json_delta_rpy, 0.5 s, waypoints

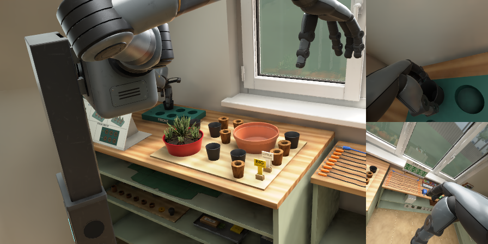R 383 -449 1324, 0 0 -100, 100 0 0, 96, tips 17 -13 122, 29 106 123, 6 107 125, -18 107 121. L 490 724 868, -3 4 -100, -47 -88 -2, 49, tips 17 -8 124, 26 -73 124, 6 -72 125, -13 -42 56. Base. Camera -189 -998 1520, 37 84 -39, 89 -44 -10

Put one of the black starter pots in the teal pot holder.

{"right": {"position": {"x": 0.2, "y": -0.2, "z": 0.0}, "thumb": {"thumb_x": 0.0, "thumb_y": 0.1, "thumb_z": 0.0}, "index": {"index_x": 0.0, "index_y": -0.1, "index_z": 0.0}, "middle": {"middle_x": 0.0, "middle_y": -0.1, "middle_z": 0.0}, "ring": {"ring_x": 0.0, "ring_y": -0.1, "ring_z": 0.0}}, "left": {"position": {"x": 0.4, "y": 0.5, "z": -7.2}, "rotation": {"roll": 0.1, "pitch": -0.1, "yaw": 0.1}, "grip": 0.35, "thumb": {"thumb_x": 0.4, "thumb_y": -10.2, "thumb_z": -0.3}, "index": {"index_x": 0.1, "index_y": 4.9, "index_z": -0.8}, "middle": {"middle_x": 0.0, "middle_y": 6.0, "middle_z": -1.8}, "ring": {"ring_x": 0.1, "ring_y": 0.0, "ring_z": -0.1}}}
